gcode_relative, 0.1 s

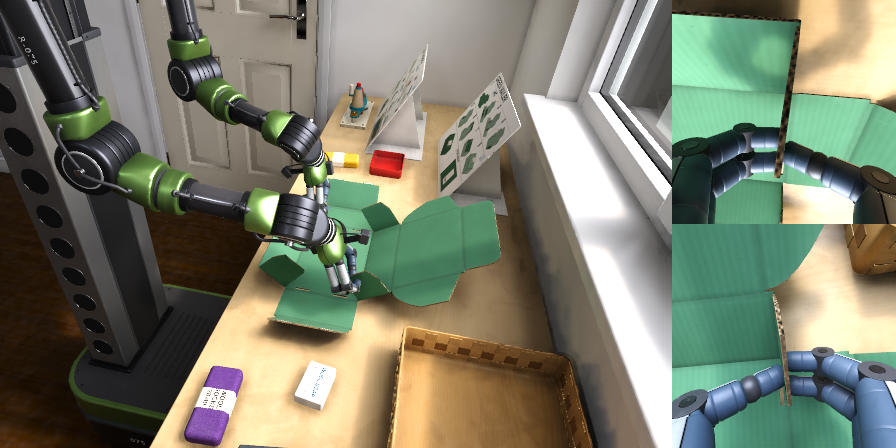R 584 -132 51, 48 0 -88, 0 -100 0, 0, tips 0 -6 127, 12 8 129, -12 8 129. L 460 114 48, 21 -5 -98, 2 100 -5, 0, tips 0 6 126, 12 -8 129, -12 -8 130. Base. Camera 650 -796 698, -14 79 -60, 98 21 5

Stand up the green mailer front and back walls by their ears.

T2 G91 G1 X0.0 Y0.0 Z0.0 A0.0 B0.0 C0.0 S0.1
